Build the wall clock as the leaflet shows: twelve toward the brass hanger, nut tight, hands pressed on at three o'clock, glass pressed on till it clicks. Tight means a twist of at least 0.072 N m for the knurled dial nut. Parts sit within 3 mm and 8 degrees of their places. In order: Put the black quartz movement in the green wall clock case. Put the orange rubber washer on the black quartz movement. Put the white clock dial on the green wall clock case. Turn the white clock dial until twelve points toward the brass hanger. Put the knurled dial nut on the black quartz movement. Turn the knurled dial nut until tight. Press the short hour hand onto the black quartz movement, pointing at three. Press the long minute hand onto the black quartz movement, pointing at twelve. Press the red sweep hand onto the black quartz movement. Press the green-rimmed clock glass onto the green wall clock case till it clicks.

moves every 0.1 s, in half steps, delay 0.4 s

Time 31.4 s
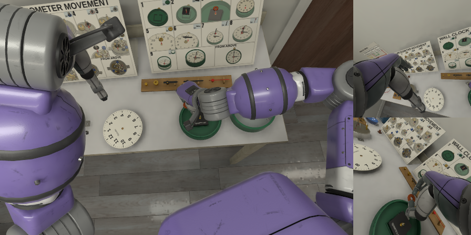C571 R499671321499600501444499583009t517530607i518562608m506545564r490542556e589611303 L453585305500600500555500417096t515512623i521394624m504394625r487393622e446589236

R500502500
hold
hold
R500504500
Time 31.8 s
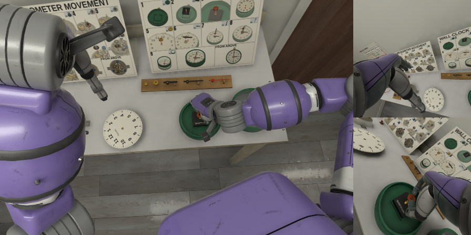C571 R509682316500600500443500582009t517530607i518562608m506545564r490542556e597615301 L453585305500600500555500417096t515512623i521394624m504394625r487393622e446589236

R500508500
R500512500
R500510500
R500510500
R500510500
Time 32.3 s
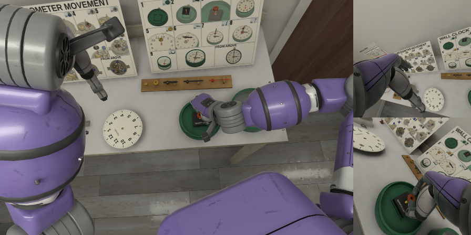C571 R509682316500600500443500582009t517530607i518562608m506545564r490542556e597615301 L453585305500600500555500417096t515512623i521394624m504394625r487393622e446589236

R500510500
R500510500
R500510500
R500510500
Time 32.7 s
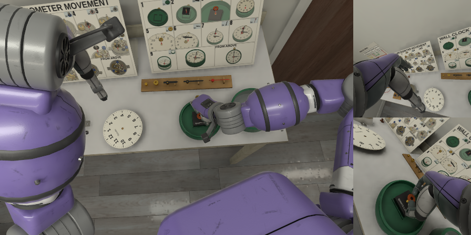C571 R509684316500600500443500582009t518530607i518562608m506545564r490542556e596616301 L453585305500600500555500417096t515512623i521394624m504394625r487393622e446589236

R500510500
R500510500
R500510500
R500510500
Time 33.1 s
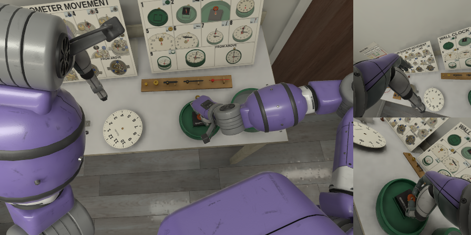C571 R509687316500600500443500582009t518530607i518562608m506545564r490542556e596617301 L453585305500600500555500417096t515512623i521394624m504394625r487393622e446589236

hold
R500502500
hold
hold
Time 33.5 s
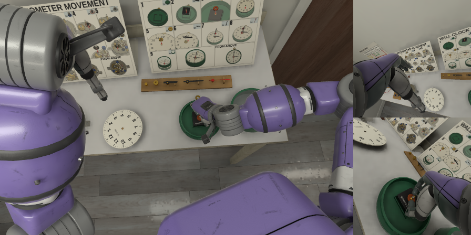C571 R509689316500600500443500582009t518530607i518562608m506545564r490542556e596618301 L453585305500600500555500417096t515512623i521394624m504394625r487393622e446589236

Rt500504497i501494498m500501499r500501500 Lm500501500
Li498500500m500515500r500508501
Li496500500m500547485r500538496
Li495500500m501555465r502563471
Lm502542453r502554450
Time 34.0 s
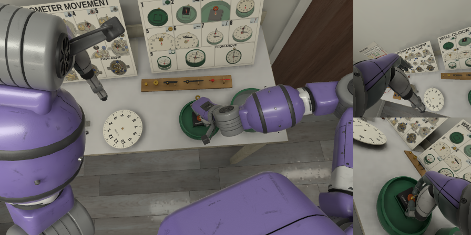C571 R509690316500600500443500582009t518530607i518562608m506545563r490542556e596619301 L453585305500600500555500417096t515512623i521394624m504394625r487393622e446589236

Li498500500m502518464r503528454
Lr501505473
hold
Lr500499495
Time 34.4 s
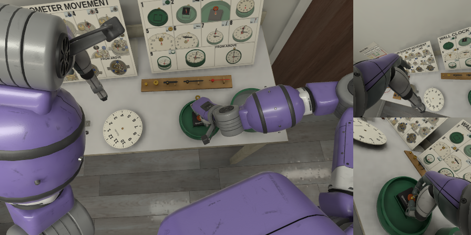C571 R509690316500600500443500582009t517530606i518563609m506546563r490543556e596619301 L453585305500600500556500417076t515512623i517395624m505447601r488447606e446589236

Rt500501499i501496498 L490522498t500497501i500503501m500500499e480514491
Rt500499500i500499500 L476558491501498498500t500492502i500508502m500500498r500500497e448536474
Ri500501500 L464588488502498495500t500499500i500501500m500500499r500500499e428548461
Rt500498500i500502500 L460596486502498495500t499500500i500499500m500500501e426544446
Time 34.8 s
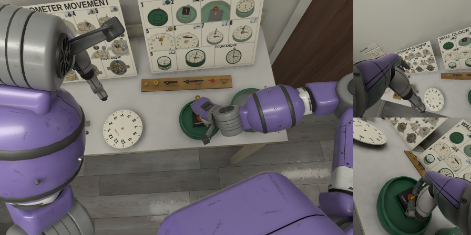C571 R509690316500600500443500582009t517530606i518563609m506546563r490543556e596619301 L453585305500600500555500417072t515512623i516395624m506457575r490460568e446589236

R500486500t500497500i500504500m500500501 L462596487502498495500t500501500i500499500m500500501r500500501e437544449
R500460500t499492501i499508499m500499505r500498505 L462598487502496495500e446558454
R488440501499500502500t499496500i499505499m500499506r500497506 L462594487502496495500t500495501i499506501
R469434501t499493501i499507499m500500506r500498508 L460598486502496496500t500490502i500511502m500500498r500500498
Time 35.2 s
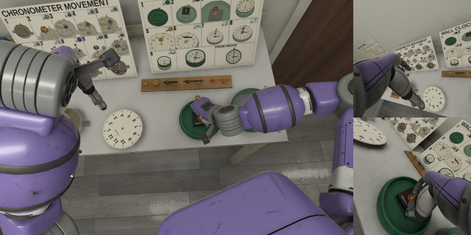C571 R509689316500600500443500582010t517529606i518563609m506546563r490543556e596618301 L447598304502600501557500418065t515508624i516399625m506457573r490460565e436596231

R446432504497498503500t500497499i500503499m500500506 L460594486503498497500t500497500i500502500m500499500r500499500
R429442505496496505500t499494500i499506500m500499505r500500504e444468516 L460596486502498495500t500493501i500507501m500500499r500500499
R415456508495496506500t499497500m500499504 L460596486502498495500t500503499i500497499m500500501r500500501
R406474508497496507500t499494503i498507503 L462596487503496497500t500498500i500503500
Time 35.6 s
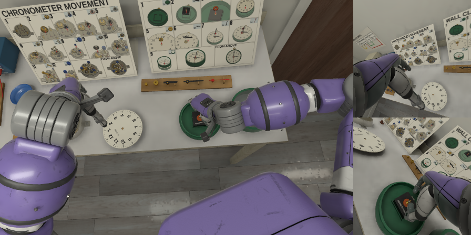C571 R507680316499600499444500583019t517523607i517570608m506544568r490541561e596616301 L439619301505600503559500419062t515506625i515402626m506457574r490460566e425608221

R402490508497496507500t500496502i499504502 L464592488503496497500t500489501i500511501m500500498r500500498e483546455
R400498507496496505500t499493508i499507508 L466590489502498496500t500500499i500498500m500500501r500500501
R400502507496496505500t500496504i500503504e411500503 L468584488502498496500t500493500i500506500m500500499r500500499
R409506507497496507500t500494509i500506509 L476574491503498497500t500506498i500493498m500500501r500500502
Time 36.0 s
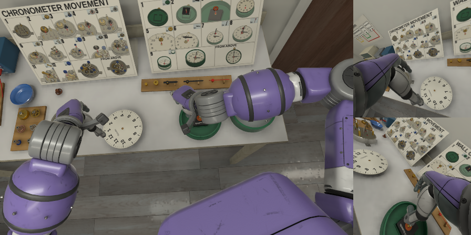C571 R491669317496600496442501581027t516518607i516576608m506544574r490540565e585610304 L431640298508600506560500420055t515501625i515406626m506456574r490460565e419622212

R421516506t500496505i500504505 L481568494503498497500t500499500i500498500r500500501
R436526506498498505500t500494509i500502508 L485564495t500489500i500508500m500500498r500500499
R443532505498496505500t500497504i500503504 L485562495501498498500t500499500i500501500m500500501r500500501
R446536504498498505500t500496505i500504505 L485564493501496498500t500493500i500508500m500500499r500500499
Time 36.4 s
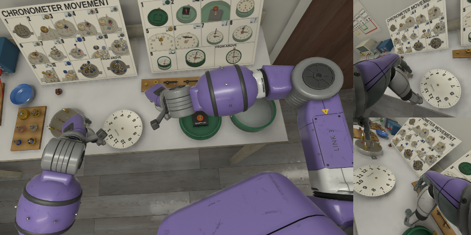C571 R469669319492599493439501579037t515511613i515583615m506544574r490540566e566610306 L424659295510599507562500421047t515496625i515412627m506456573r490460565e416631203

R461528504500498504500i500504502 L489546495503498499500t500508499i500494499m500500502r500500501
R481514502 L495524498m500500501
Rt500499500 Li500494499
hold
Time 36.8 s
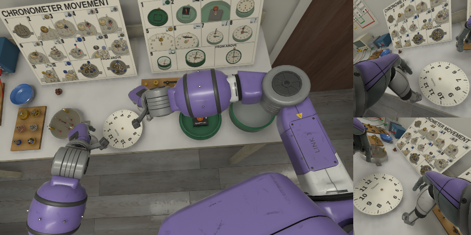C571 R455674320490599490437501578046t515505622i515589623m506544574r490540566e552614305 L420673294512599509563499422042t515492625i515413626m506456573r490460566e416638198

hold
R500516500 L502514501
R502530501e494510499 L503528503
R500536500 L503536503
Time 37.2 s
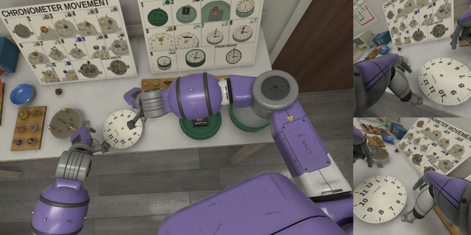C571 R451677320488599490437500577050t515502624i515592625m506544574r490540566e548617304 L419677294512599510563500422050t515498624i515409626m506456574r490460566e417641196

R498534499 L504536502
R497532497 L504530502e503506499
R495524496 L505524504
R492516494 L506514507
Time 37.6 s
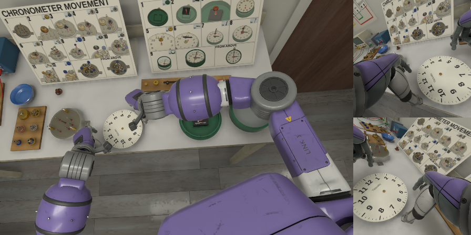C571 R451681320488599490437500577050t515502624i515592625m506544574r490540566e547618303 L420681294512599510563500422051t515498624i515408625m506456574r490460566e417642196

R491506491 L508506506
R491500491 L510500507
R492498494 L510498507
R495500496
